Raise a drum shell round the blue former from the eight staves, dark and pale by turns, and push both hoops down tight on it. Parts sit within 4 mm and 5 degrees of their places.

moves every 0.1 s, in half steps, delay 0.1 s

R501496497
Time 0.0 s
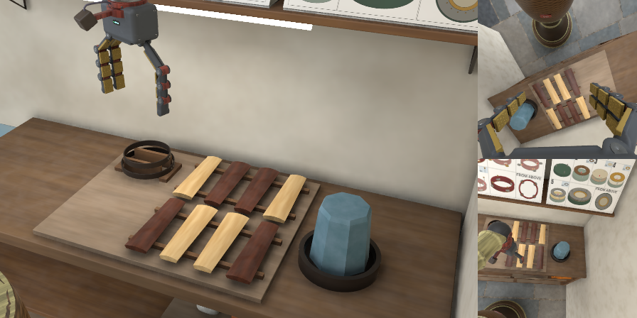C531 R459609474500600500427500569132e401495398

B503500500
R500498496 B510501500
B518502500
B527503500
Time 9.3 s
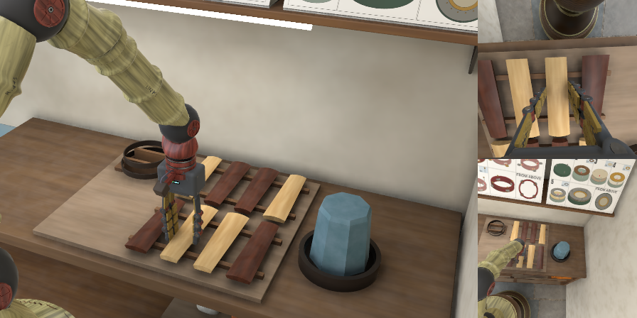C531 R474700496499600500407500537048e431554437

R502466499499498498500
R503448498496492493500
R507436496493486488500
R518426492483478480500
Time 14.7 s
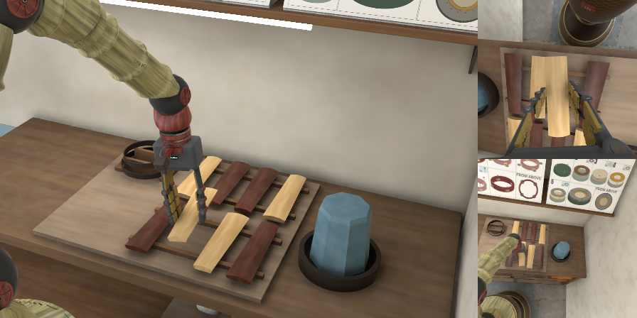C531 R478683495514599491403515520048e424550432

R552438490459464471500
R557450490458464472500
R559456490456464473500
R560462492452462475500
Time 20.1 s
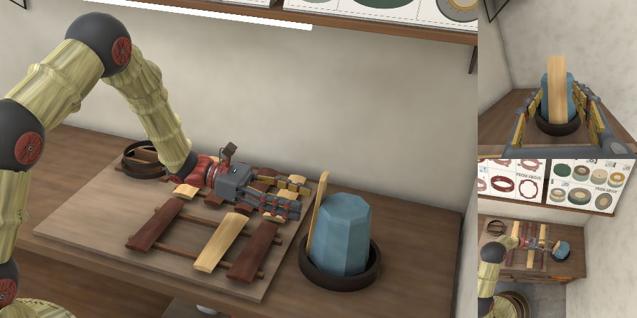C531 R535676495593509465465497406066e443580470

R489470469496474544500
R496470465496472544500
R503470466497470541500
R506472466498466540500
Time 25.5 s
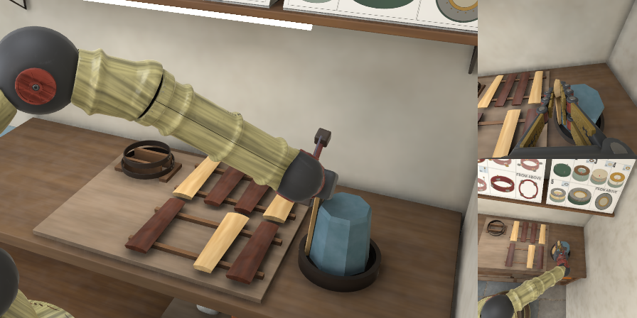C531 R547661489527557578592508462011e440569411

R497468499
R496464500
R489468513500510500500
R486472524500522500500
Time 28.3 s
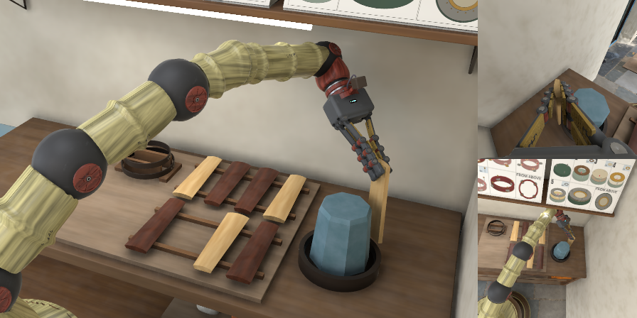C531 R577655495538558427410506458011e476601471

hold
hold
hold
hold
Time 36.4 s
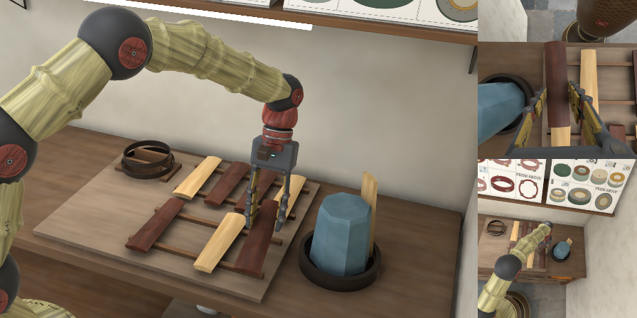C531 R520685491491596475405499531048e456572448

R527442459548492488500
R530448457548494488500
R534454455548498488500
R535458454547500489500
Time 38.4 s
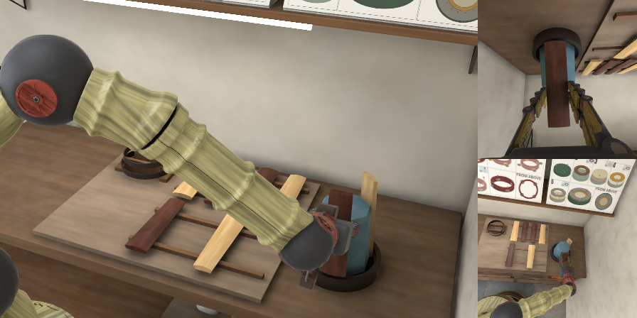C531 R552667462533550580407500538048e446568403

R498498504
R496498505
R496496505
hold
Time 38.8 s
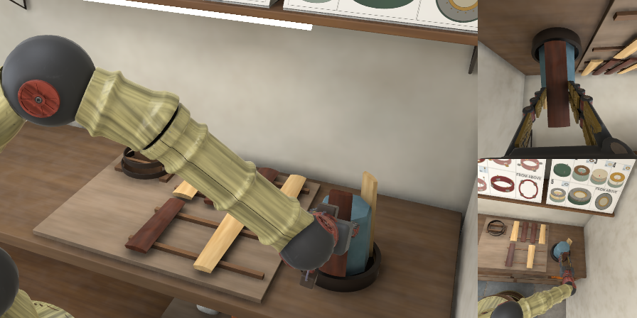C531 R552668463533550580407500538048e447569404

hold
Re498516501
hold
hold
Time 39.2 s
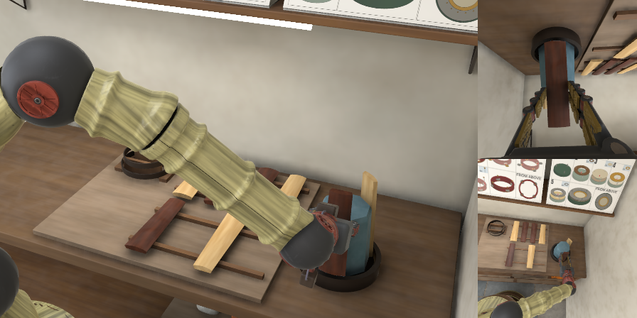C531 R552667463532550580407500538048e446569404

R502498515495500503500
R506502529491498505500
R507506528491498505500
R503512517
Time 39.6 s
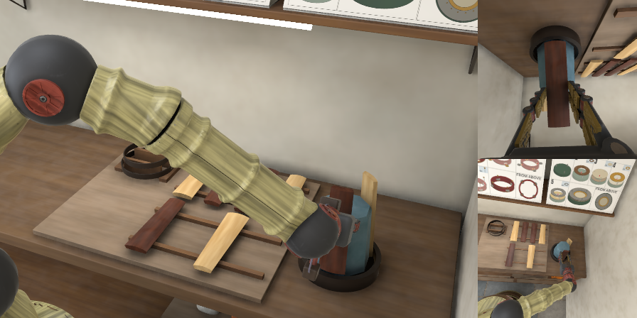C531 R553668467530554579407499537048e447569405

R499514505
R496518500
R496514498
R497510499
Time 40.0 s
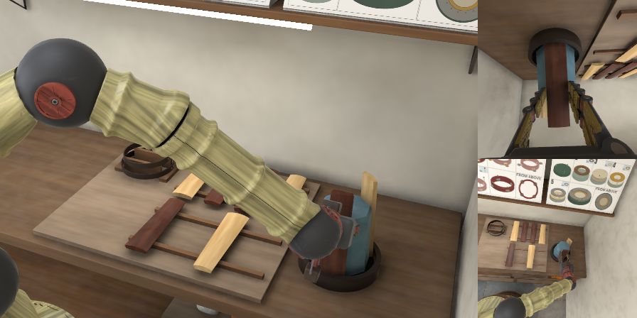C531 R554672468530555578407499537048e449570406

R497504499
hold
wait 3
R496498498
hold
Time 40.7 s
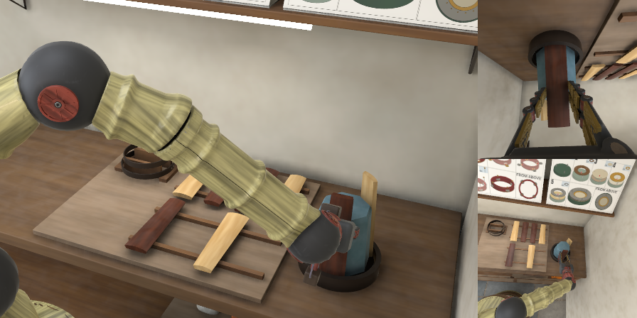C531 R554674468530555578407499537048e450571406

hold
hold
R497498499500500500518
hold
hold
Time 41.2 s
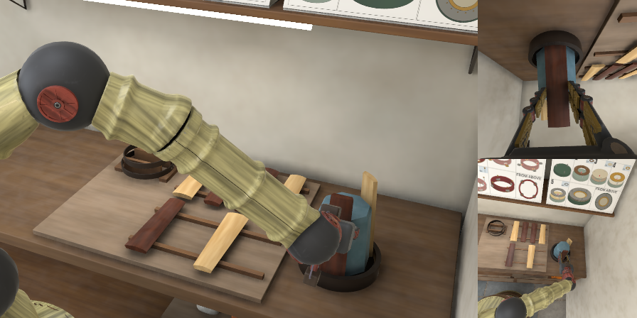C531 R554673468530554578407499537048e450571406

hold
hold
hold
hold
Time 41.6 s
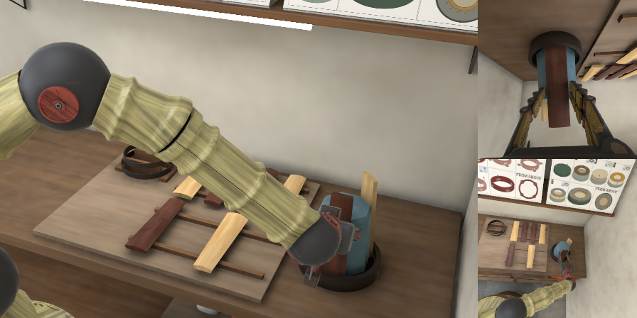C531 R554674468530554578407498537059e450572406

hold
R496494498
R491484485
R484474470497498499500
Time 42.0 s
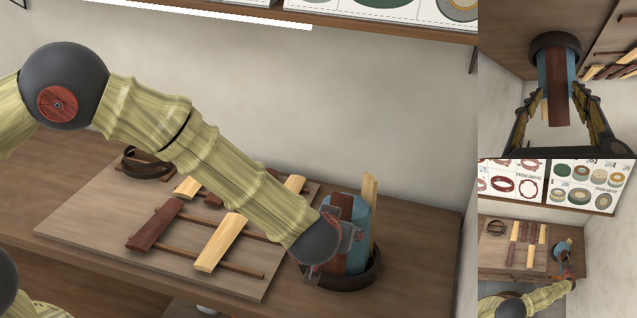C531 R554673468530554578407499537066e450571406

R477470465490492499500
R473474470481482500500
R468478477471468498500
R463482485461460497500
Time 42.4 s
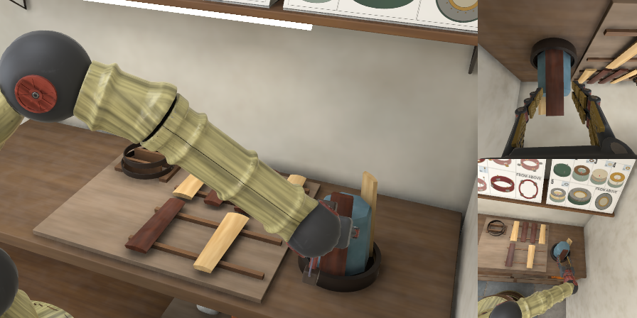C531 R549668461524561576404502529066e446567404

R463482492456454496500
R463482496454454493500
R465484500453454491500
R470484504452456489500
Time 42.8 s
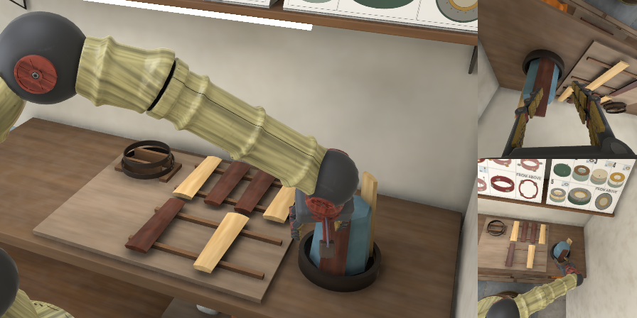C531 R542666459506581558401510496066e445562406

R475484508451456487500
R476486510451458485500
R479486512450460483500
R482484513451460480500
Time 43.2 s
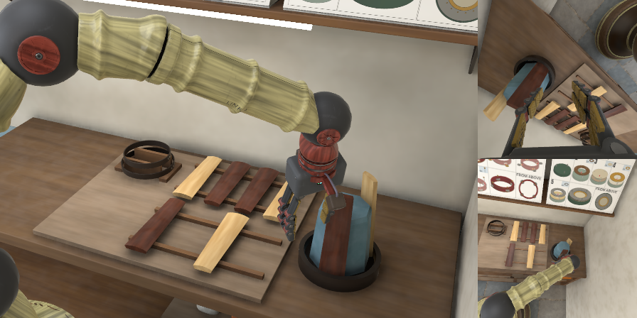C531 R537663461501596528408512462066e442559412

R487482517452462477500
R488482519453462476500
R493480523456464473500
R495480524456464468500
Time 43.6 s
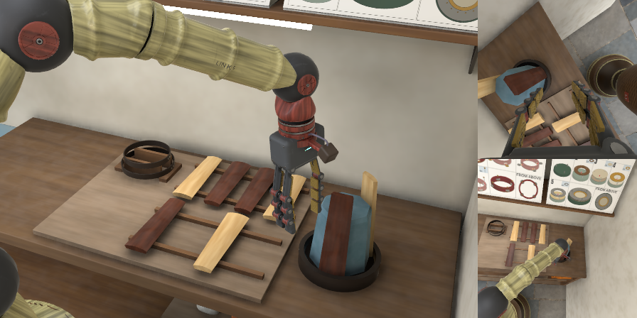C531 R534660464513599496424508435066e438557419

R502480527456464465500
R506480529458466464500
R513480534460468463500
R521478536462468460500
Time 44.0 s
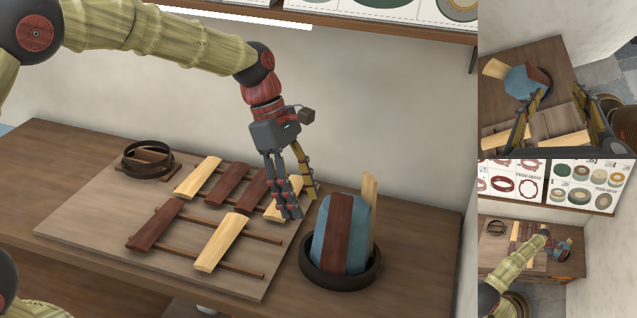C531 R535657470540588474444501417066e433557424

R533480536467472459500
R538486533469476460500
R540496520478482467500
R535504507485488474500
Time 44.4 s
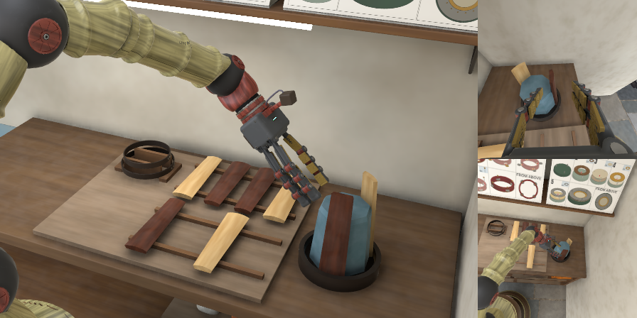C531 R542654477567566465460493409066e432561431

R520502498493494483500
hold
R499498498
hold
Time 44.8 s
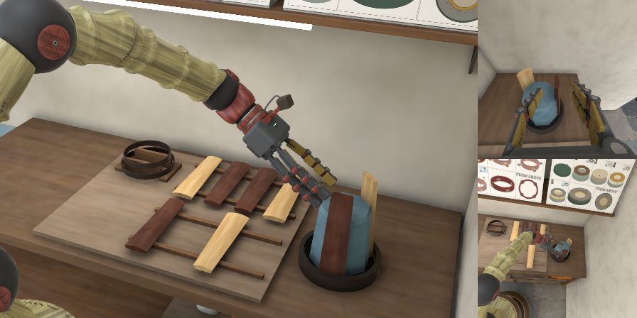C531 R546654478574557465462492408066e433564433

Re500512500
hold
R509504492500500500460
R523518484500500500460
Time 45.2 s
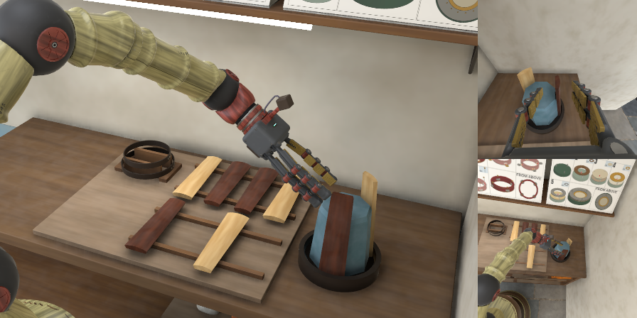C531 R546655478574557465462492408066e432565433

R537530480500500500460
R541530478
R531522482
R514510489502500499460
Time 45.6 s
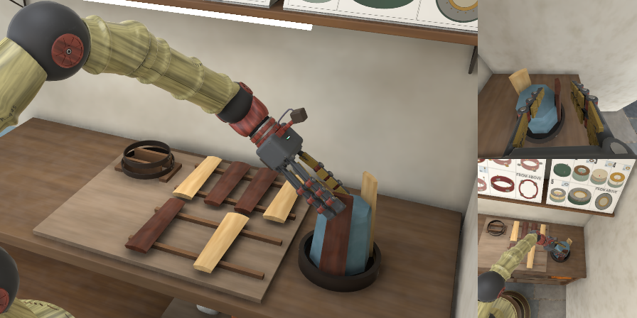C531 R553661474574557465462492408056e437567434

R502498496502500499460
R497494499500500500460
R499496498500500500465
R499498498
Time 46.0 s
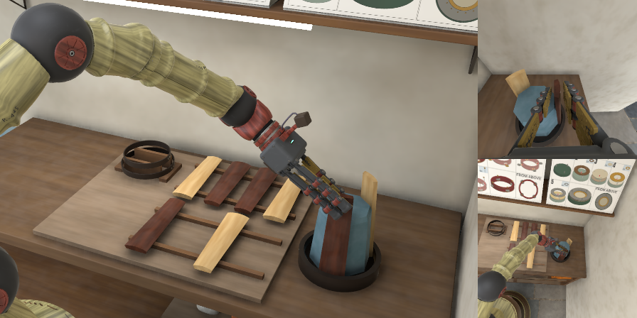C531 R554662474574557465462492408026e438568435

hold
hold
hold
hold
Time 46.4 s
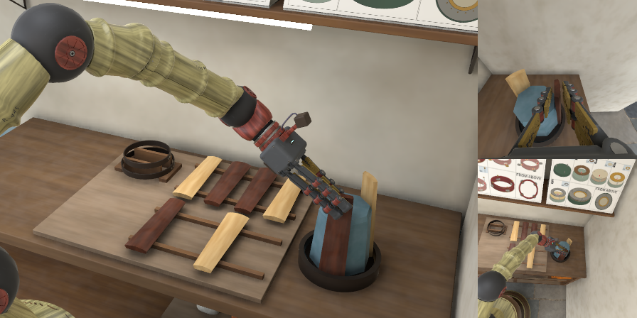C531 R554662474574557465462492408021e438568435

hold
hold
R500488500
R500478500
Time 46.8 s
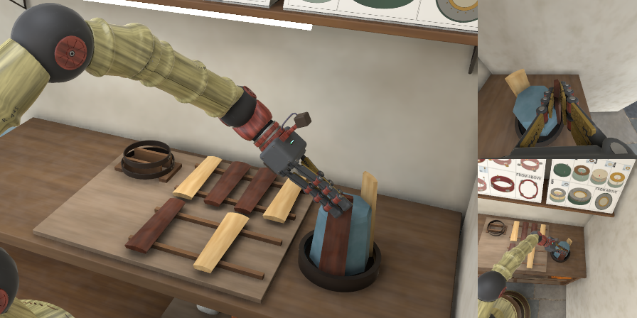C531 R554662473574558465462492408011e438568435

R500466500
R500462496502498499500
R501468478500490500500
R505476462498482501500
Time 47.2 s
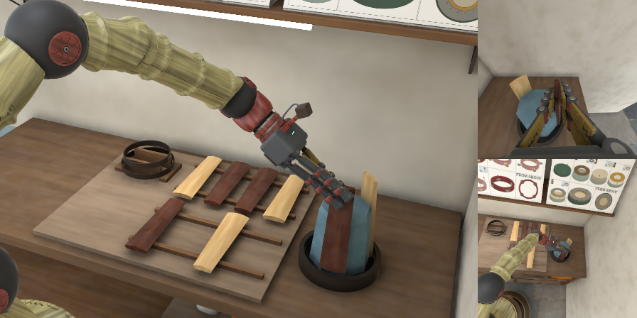C531 R554656473574557466463492407011e437566433

R521480457496466500500
R538482466496452500500
R547488477497446502500
R551492488497444502500
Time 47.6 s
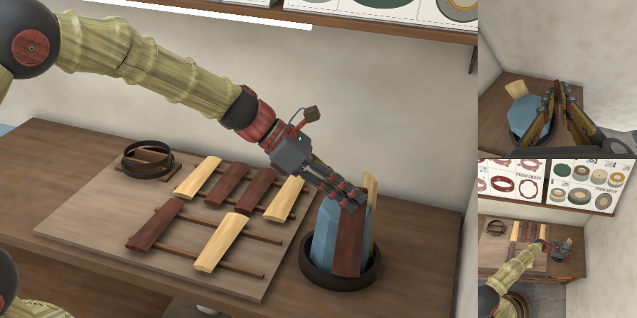C531 R560653466581557485489489401011e431562423

R552494497498442504500e510496471
R549496501498442504500
R547494505501444502500
R545496508501444502500
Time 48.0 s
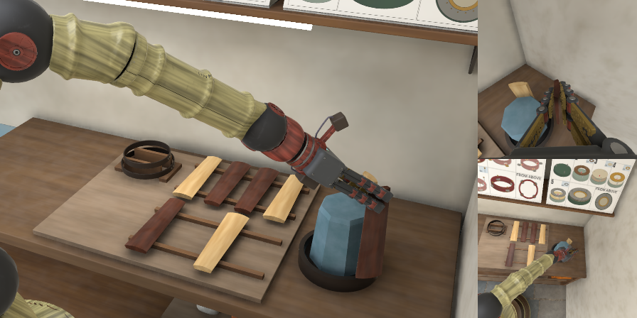C531 R571652466579559517530488405011e432560416

R543496514503444501500
R541500518504444502500
R534502522504442502500
R524502525505442501500
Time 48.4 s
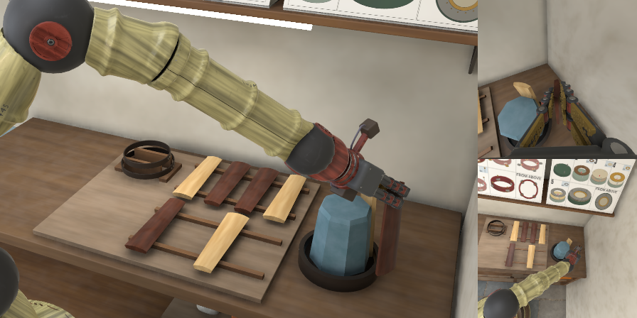C531 R579653469565560547564490424011e446555414

R508502530507444500500
R493504532507448500500
R474502531506458499500
R465498528504470500500
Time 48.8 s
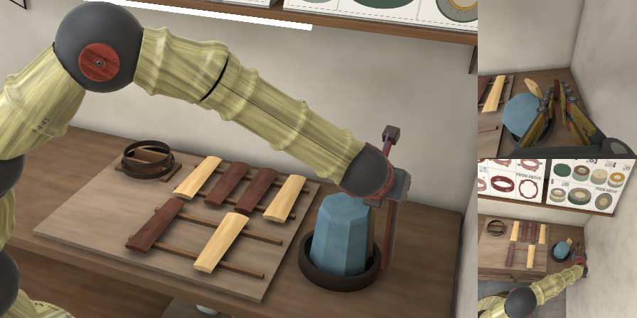C531 R581655475541558570588494453011e461560411

R472496516502484499500
hold
hold
hold
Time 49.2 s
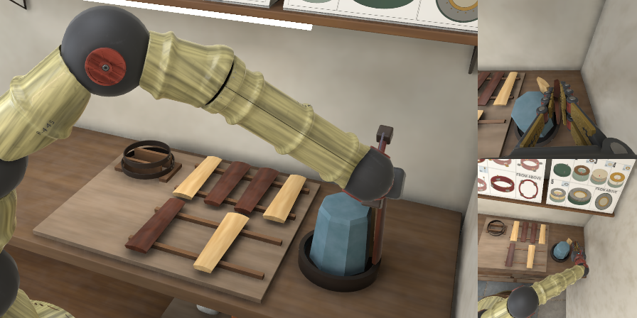C531 R576655478534557575593494463011e463562411

hold
hold
R496494500
R497494502
hold
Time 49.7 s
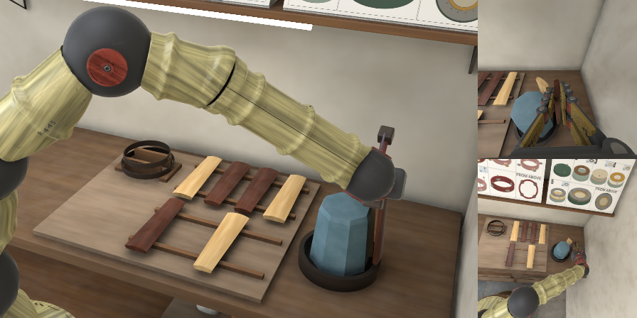C531 R577655477534557575593494462011e463562411

hold
hold
R485500502499498498500
R473506505498496497500
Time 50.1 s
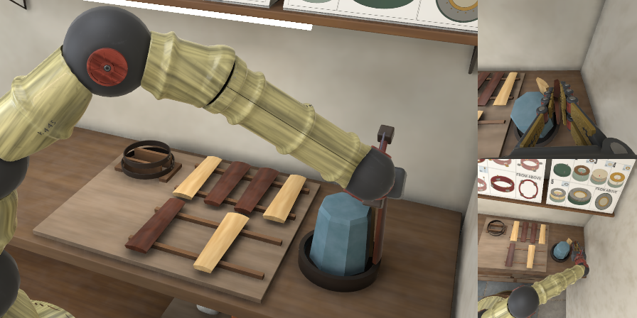C531 R577655478534557575593494463011e463562411

R474510506
R482510506500498500500
R492516502
R497520499
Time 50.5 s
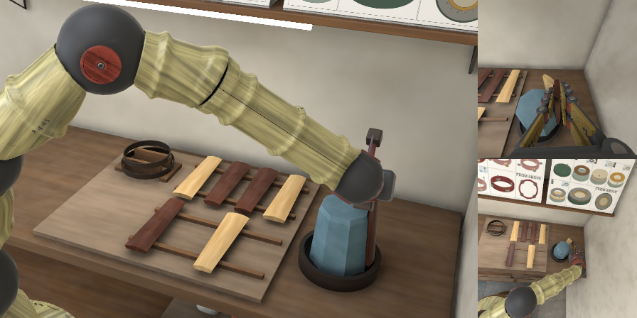C531 R573658479533558575593493464011e461561412

R497516499
R496508500
R496502500
hold
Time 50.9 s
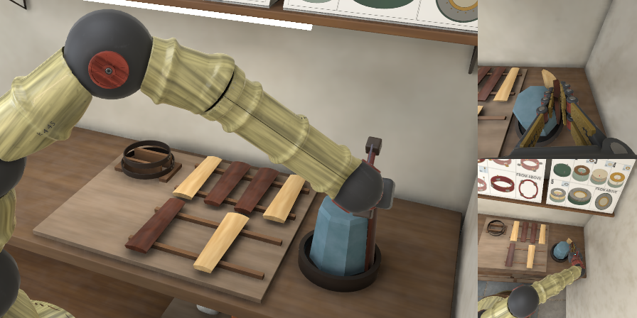C531 R573661479533558575593493465011e463563412

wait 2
R497496499500500500540
R497496499500500500540
R497496499500500500540
R497496499500500500540
R497496499500500500540
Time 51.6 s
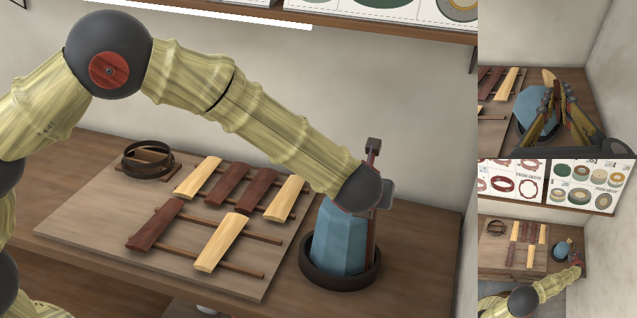C531 R573662479533558575593492465014e463563412

R497496499500500500540
R497496499500500500540
R496496500500500500533
hold
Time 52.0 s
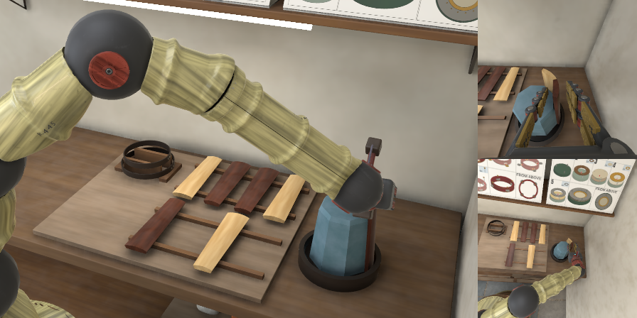C531 R573662479533558575593493465046e463563412

hold
hold
hold
R495490491
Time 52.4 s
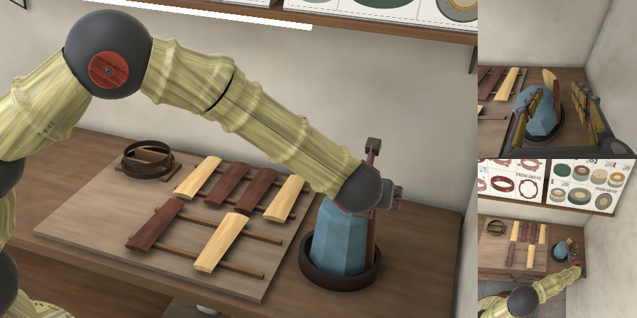C531 R573662479533558575593493465065e463563412

R488478477
R481468465
R479468461
R478466459503504501500
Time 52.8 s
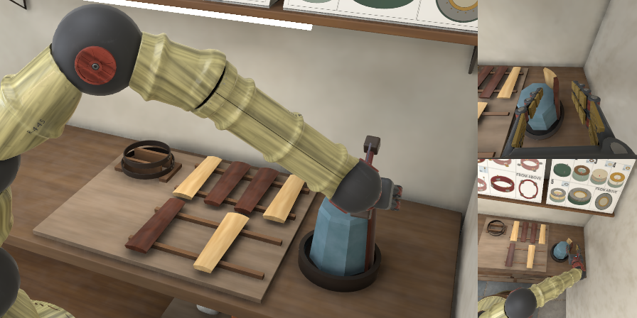C531 R570658474533558575593493464065e460561410

R476462456506512506500
R465460453511524514500
R455460452518534527500
R450470462522538538500
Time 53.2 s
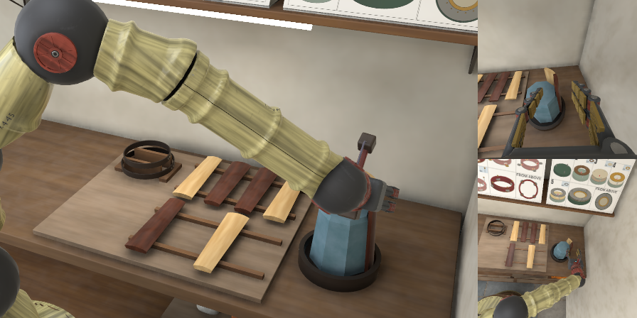C531 R565651464538556574588501453065e451556406

R451482480524538544500
R455498499525538546500
R456506512523538547500
R456510519521536548500
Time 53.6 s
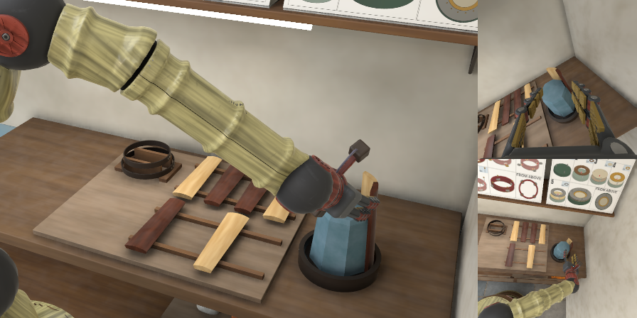C531 R555648461542555572566536434065e441551404

R457512525521534548500
R458518532520532549500
R460522538517532548500
R458522543517532548500
